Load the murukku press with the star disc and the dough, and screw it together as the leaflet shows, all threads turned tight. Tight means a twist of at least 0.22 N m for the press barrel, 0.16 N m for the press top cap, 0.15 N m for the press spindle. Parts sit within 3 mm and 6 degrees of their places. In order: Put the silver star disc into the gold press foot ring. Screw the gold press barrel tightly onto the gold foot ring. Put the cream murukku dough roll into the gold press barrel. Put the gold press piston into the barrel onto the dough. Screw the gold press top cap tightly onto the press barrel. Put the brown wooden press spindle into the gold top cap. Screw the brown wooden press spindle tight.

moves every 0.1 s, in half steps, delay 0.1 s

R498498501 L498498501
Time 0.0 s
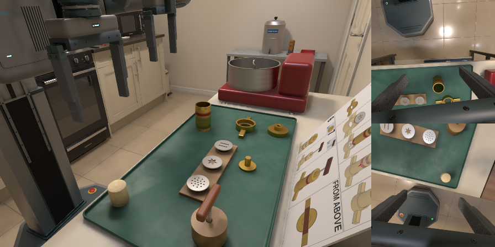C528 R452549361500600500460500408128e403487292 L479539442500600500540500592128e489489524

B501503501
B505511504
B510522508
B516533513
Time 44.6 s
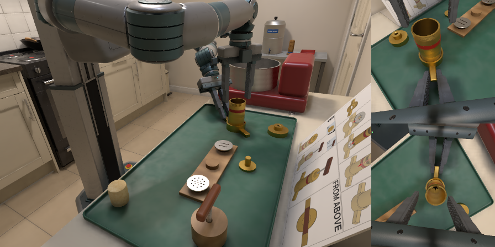C528 R537573424501600500595500532071e482510360 L534600441526573437408500462017e522550568

R382502391501444502500
R376508387501442502500
R376510387501442502500
R376508387500444500500
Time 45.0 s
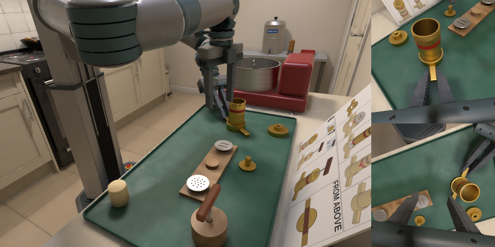C528 R519571407501600500581499559071e462508343 L534600441526573437408500462017e522550568

R376510389498444501500
R376514389499444503500e337480442
R378518388499442503500
R378522388501442502500
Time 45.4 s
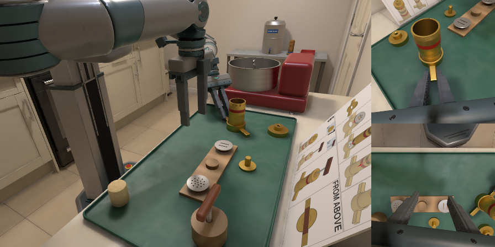C528 R499573387501600500557499582071e435507330 L534600441526573437408500461017e522550569

R378524388500442500500
R378524388500444500500
R378524388498444501500
R380524392498442501500
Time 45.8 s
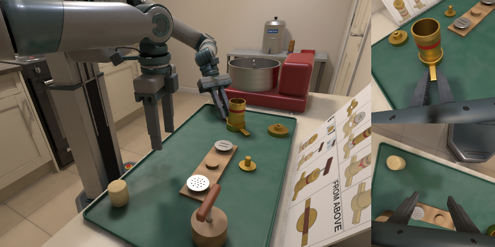C528 R478577368501600501527499596071e404502325 L534600441526573437408500461017e522550569

R386532398498442501500
R399536408498446501500
R431530436498462501500
hold
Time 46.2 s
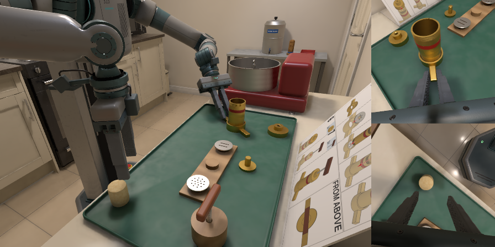C528 R459583350500600500494500600071e379495328 L534600441526573437408500461017e522550569

hold
R498498501
R499498503500500500500
hold
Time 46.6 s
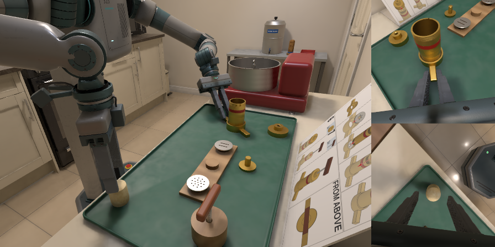C528 R455585345500600500485500599071e375494329 L534600441526573437408500461017e522550569

hold
R498518501500500500490
R496540501
R496550501
R497544503
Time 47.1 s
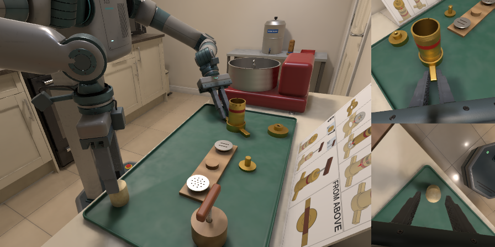C528 R455588345500600500485500599061e375494329 L534600441526573437408500461017e522550569

R499526503
hold
hold
hold
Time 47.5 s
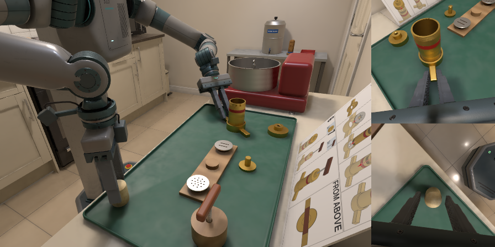C528 R455594345500600500485500599061e377495329 L534600441526573437408500461017e522550569

hold
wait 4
R499498503500500500477
hold
hold
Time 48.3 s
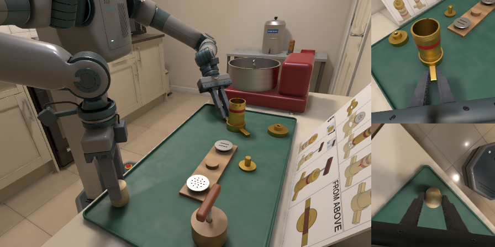C528 R455594345500600500485500599042e377495329 L534600441526573437408500461017e522550569

hold
R512480515500494500500
R532450535500484500500
R562430562500470500500
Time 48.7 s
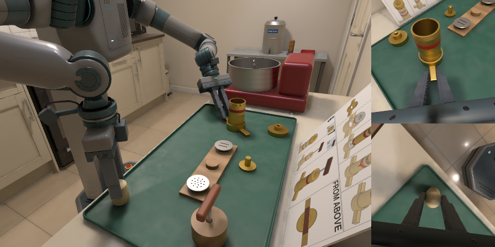C528 R455593346500600500483499599039e377495329 L534600441526573437408500461017e522550569

R589430588500458500500
R608442604500448500500
R616450614500444500500e661538486
R619452615500444500500
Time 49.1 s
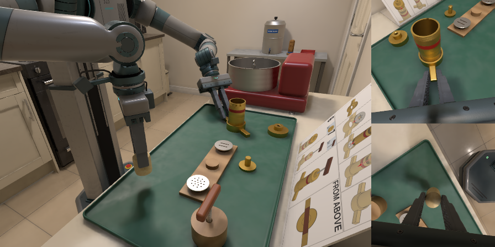C528 R470582361500600500460500592039e391500326 L534600441526573437408500461017e522550569

R619450615499444498500
R617452616500442500500
R619454617500442500500
R619456617500442500500
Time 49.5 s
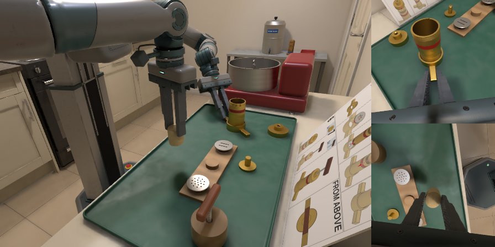C528 R491574380500600500432500573039e420504327 L534600441526573437408500461017e523550568

R619458617499444498500e677498561
R619462617499444498500
R619464617499444498500
R620466619500442500500
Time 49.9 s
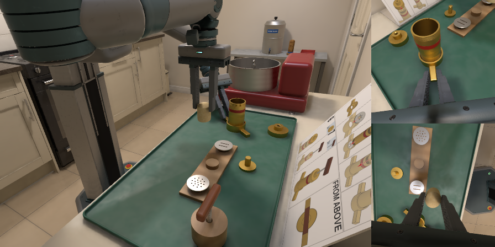C528 R511568399499600500412500547039e450505336 L534600441526573437408500461017e523550568

R620466619502442499500
R617474616502442499500
R610488610501444497500
R587500587499454498500
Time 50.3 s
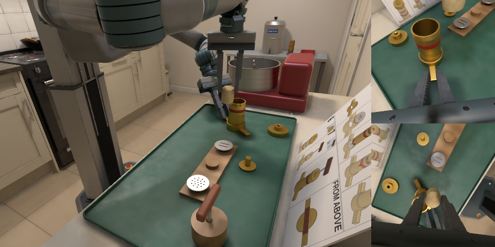C528 R534563421499600500401499510039e480503357 L534600441526573437408500462017e523550568

R552504553499470498500
hold
hold
R497498499
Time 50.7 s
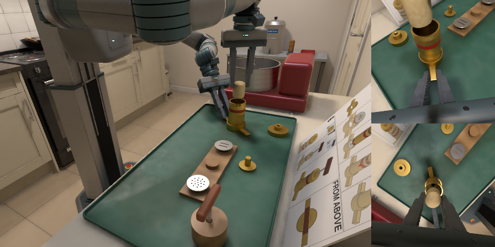C528 R540564428499600500400499497039e486504364 L534600441526573437408500462017e523550568

hold
hold
hold
R496506500
R495518498
